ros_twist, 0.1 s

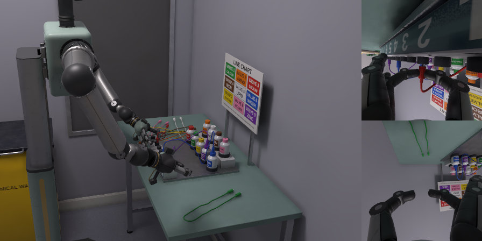R 421 -506 228, 86 20 -47, -23 97 -1, 24, tips 0 -22 129, 23 99 132, 0 20 131, -23 102 129. L 468 54 81, 57 -71 -42, 78 63 0, 7, tips 0 14 129, 23 -78 145, 0 -11 131, -23 -77 145. Base. Camera -59 -1771 993, 31 87 -39, 95 -32 3

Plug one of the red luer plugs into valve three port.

right_twist: {linear: {x: 0.000, y: 0.000, z: 0.000}, angular: {x: 0.00, y: 0.00, z: 0.00}}
right_gripper: {position: 0.024}
right_thumb: {thumb_x: 0.000, thumb_y: 0.000, thumb_z: 0.000}
right_index: {index_x: 0.000, index_y: 0.000, index_z: 0.000}
right_middle: {middle_x: 0.000, middle_y: 0.000, middle_z: 0.000}
right_ring: {ring_x: 0.000, ring_y: 0.000, ring_z: 0.000}
left_twist: {linear: {x: -0.003, y: 0.013, z: -0.016}, angular: {x: 0.00, y: 0.00, z: 0.00}}
left_gripper: {position: 0.000}
left_thumb: {thumb_x: 0.000, thumb_y: 0.000, thumb_z: 0.000}
left_index: {index_x: 0.000, index_y: 0.000, index_z: 0.000}
left_middle: {middle_x: 0.000, middle_y: 0.000, middle_z: 0.000}
left_ring: {ring_x: 0.000, ring_y: 0.000, ring_z: 0.000}
cmd_vel: {linear: {x: 0.000, y: 0.000}, angular: {z: 0.00}}
